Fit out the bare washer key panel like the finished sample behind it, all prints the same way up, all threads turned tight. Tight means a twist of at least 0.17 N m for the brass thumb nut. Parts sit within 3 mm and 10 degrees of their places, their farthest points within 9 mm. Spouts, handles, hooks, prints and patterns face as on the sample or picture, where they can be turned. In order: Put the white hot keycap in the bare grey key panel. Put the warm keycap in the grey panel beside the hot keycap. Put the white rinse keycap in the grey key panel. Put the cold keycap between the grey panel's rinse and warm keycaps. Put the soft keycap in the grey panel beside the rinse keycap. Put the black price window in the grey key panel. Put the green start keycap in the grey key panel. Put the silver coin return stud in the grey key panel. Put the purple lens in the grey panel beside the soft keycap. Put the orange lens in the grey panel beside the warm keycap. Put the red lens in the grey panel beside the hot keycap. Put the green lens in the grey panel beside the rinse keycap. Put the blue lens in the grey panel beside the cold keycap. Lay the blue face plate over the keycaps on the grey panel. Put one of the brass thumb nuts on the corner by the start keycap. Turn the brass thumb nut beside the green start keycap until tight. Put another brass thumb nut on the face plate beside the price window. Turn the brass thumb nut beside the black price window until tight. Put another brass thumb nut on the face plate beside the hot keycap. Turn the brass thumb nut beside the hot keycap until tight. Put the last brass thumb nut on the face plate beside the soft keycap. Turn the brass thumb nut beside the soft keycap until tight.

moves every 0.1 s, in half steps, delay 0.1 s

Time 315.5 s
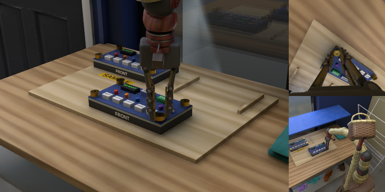C525 R505628506497600506403496526022e457507427

R499496498498628510500
R499496498498630510500
R500496500498630510500
R502496499498628507500
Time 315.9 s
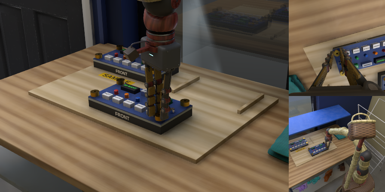C525 R505628506496600505460494591022e457507427

R502496499498628507500
R502498499498628507500
R502498499497628508500
R502498499497628508500
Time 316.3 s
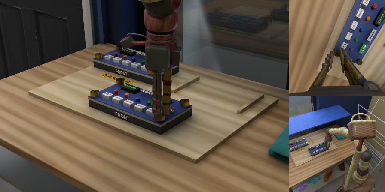C525 R505628507496600506546496589022e457506427

R502496499497628508500
R500496497495628507500
R500496497495628507500
R500496497495624507510
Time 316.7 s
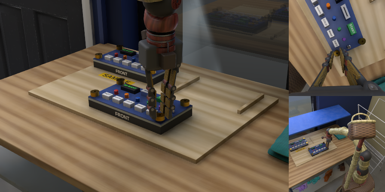C525 R505628507497600506598502521022e457506427

R502496496497598505507
R502496496498566504500
R500496497500528503500
R497496497501498502500
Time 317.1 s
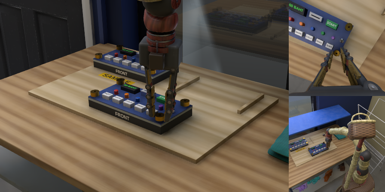C525 R506628507497600506595505471032e458506427

R497496497502470499500
R497496497502448496500
R499496498503418495500
R499496498503394495500
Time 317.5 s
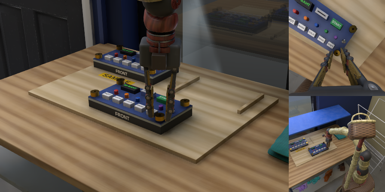C525 R505628507497600507600503504029e457506427

R500496497503380492500
R500494497503378492500
R500494497503378492500
R500496497505378493500
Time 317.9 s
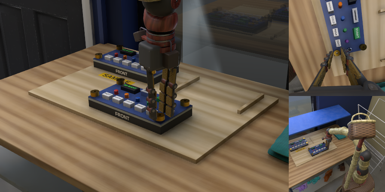C525 R505628507497600506564497577029e457506427

R500498497505378493500
R500496497505378493500
R500496497503378492500
R499498496503378492500
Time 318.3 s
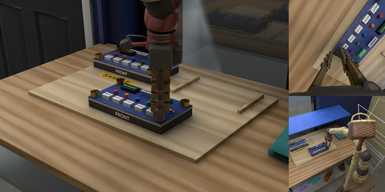C525 R506628507496600506484493599029e457506427

R497498497503378492500
R499496498503378492500
R500496497503378492500
R500496497505378493500
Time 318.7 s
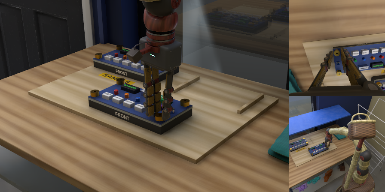C525 R505628507497600506416494553029e457506427

R500496497505378493500
R499496498503378492500
R499498498503378492500
R499498498503382492487
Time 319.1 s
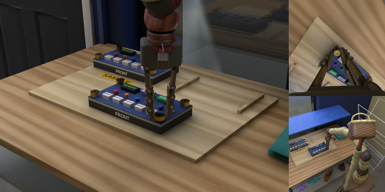C525 R505628507497600506404498472029e457506427

R500498497503406495500
R500498497502434496500
R500498497502466499500
hold
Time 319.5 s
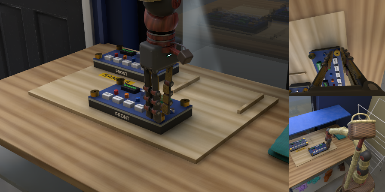C525 R506628507496600506430502429028e458506427

Re498522494
hold
Re497518497
R497496497500500500492
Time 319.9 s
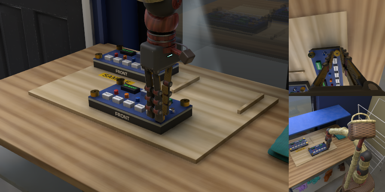C525 R506628507496600506430502429022e457508426

hold
hold
R499494496498524501500
R499494496500550503500
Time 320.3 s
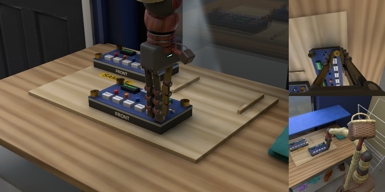C525 R506628507496600506427502432022e457508426

R499494496497584505500
R497496497497608508500
R497496497495622510500
R497496497497624508500
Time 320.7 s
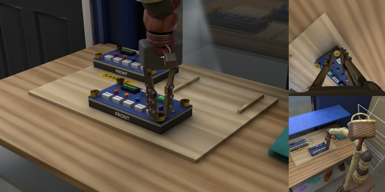C525 R506628507497600506400498493022e457507426

R497496497495624510500
R499496498498626510490
R499496498498626510500
R499496498498624510500
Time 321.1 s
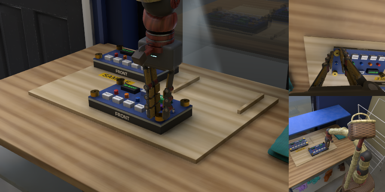C525 R505628506497600506431494572022e457507427

R499496498498624510500
R500496497499620508510
R500496497500596506507
R500496497498566504500
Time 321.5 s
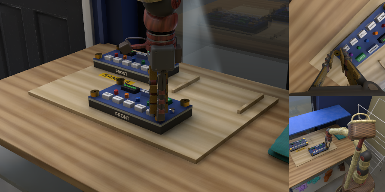C525 R505628506497600506503494600022e457507427

R500496497500528503500
R500496497500498500490
R500496497502472499500
R499496498503458497500
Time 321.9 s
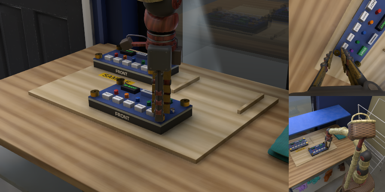C525 R506628507496600506508494600024e457507427

R499498496502468499500
hold
hold
R500502500
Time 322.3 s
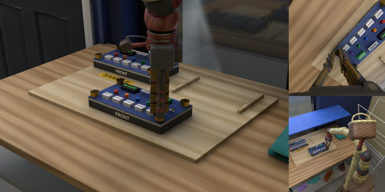C525 R506628506496600506494494600016e457506427

hold
R499502498502500499513
Re501514502
hold
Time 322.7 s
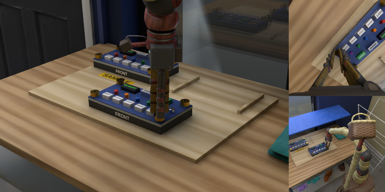C525 R506628506497600506494494600016e457507426

hold
hold
hold
hold
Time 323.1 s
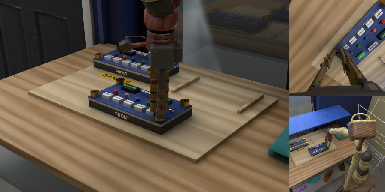C525 R506628506497600506494493600028e457507426

hold
R499498498
R499492498
R499488498
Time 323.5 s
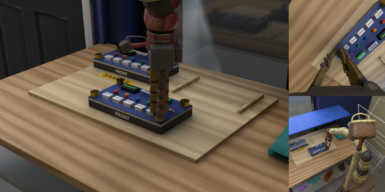C525 R506628507497600506494493600029e457507426

R499490496
hold
hold
hold
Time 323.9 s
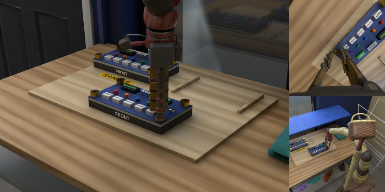C525 R505627506497600506494493600029e457506426

R499502498500498500500
R499506498
R499506498
R500502497
hold
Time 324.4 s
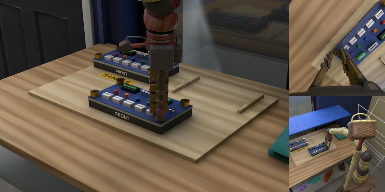C525 R505628507496600506493494600029e457507426

R500498497500500500487
hold
hold
hold
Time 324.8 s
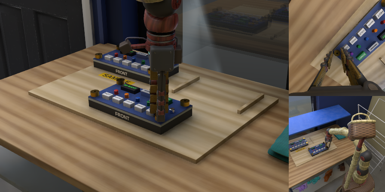C525 R505629506496600506493494600029e457507427

hold
hold
hold
hold
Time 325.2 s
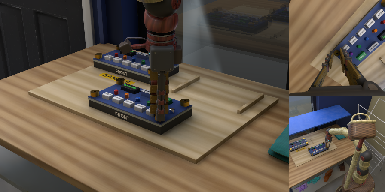C525 R506629506496600506493494600023e457507427

R499496498500500500492
hold
hold
hold
hold
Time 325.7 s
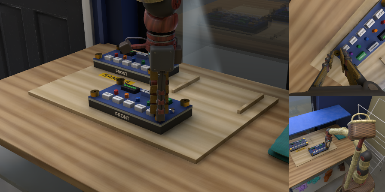C525 R506629506496600506493494600022e457507427

R499496498500524503490
R499496498500550503500
R499496498498580504500
R499496498497600505500
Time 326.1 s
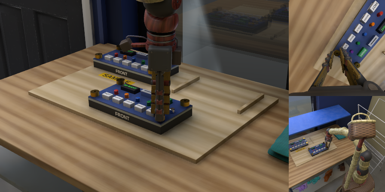C525 R505629506497600506523495597022e457507427

R499496498497612508500
R500496497498610507500
R502496496500590506500
R502496496498566504500
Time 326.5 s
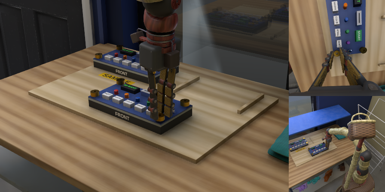C525 R505629507496600507581499559022e457507427

R500496494497538503500
hold
hold
hold
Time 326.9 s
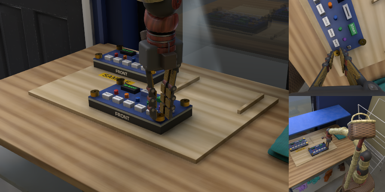C525 R505629507496600506589501545022e457507427

R500496497498538501500
R500496497498570504500
R500496497500562503500
Re503512503
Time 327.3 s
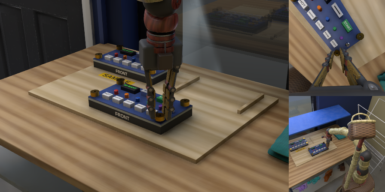C525 R505629507496600506599503515022e457506427

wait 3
R500496497500500500510
R500496497500500500507
hold
hold
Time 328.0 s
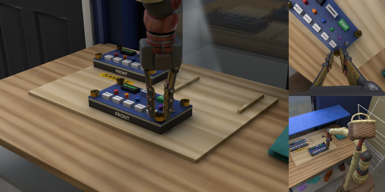C525 R505629507496600507599503512022e457507427

hold
hold
hold
hold
R500492497
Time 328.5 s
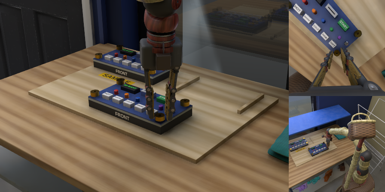C525 R505629507496600507599503512029e457507427

R500484497
R500468497
R499448498
R499436498
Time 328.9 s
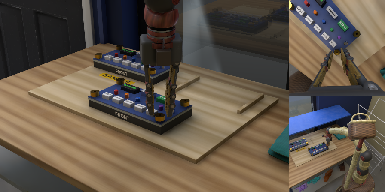C525 R506623507496600507599503512029e456505425

R500432497
R500442497
R500456497
R499476498
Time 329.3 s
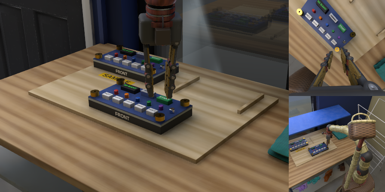C525 R506612507496600507599503512029e454502422

R499488498
hold
R500496497
hold
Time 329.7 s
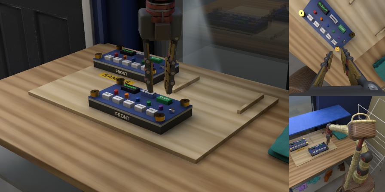C525 R505611507496600507599503512029e454502422

hold
hold
hold
hold
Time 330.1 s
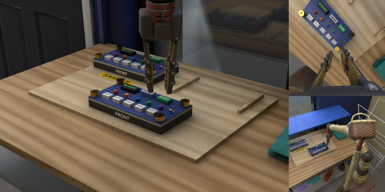C525 R506611507496600507599503512029e454502422

hold
hold
hold
hold
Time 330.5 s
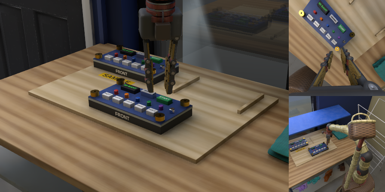C525 R506611507496600507599503512029e454502422

done
